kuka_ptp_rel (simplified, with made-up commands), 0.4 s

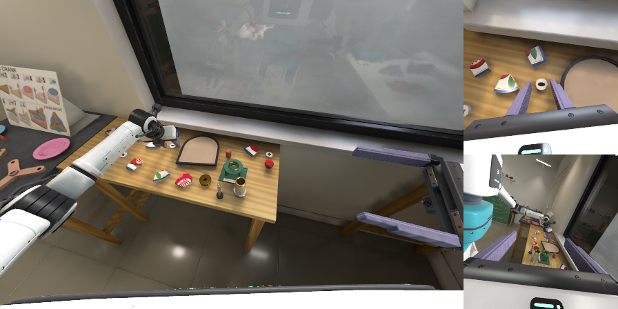R joints -24 31 48 123 -50 89 -70, 299 -263 1065, 34 94 -7, 93 -33 19, 128. L joints 51 29 -47 68 -142 70 30, 674 272 800, 47 2 -88, 5 -100 1, 50. Torso joints 359. Base. Camera 148 -2 1325, 66 -2 -75, -2 -100 0

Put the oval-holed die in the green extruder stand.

L: PTP_REL {A1 1.07, A2 -1.14, A3 -0.16, A4 -2.43, A5 0.09, A6 -0.57, A7 -0.87}
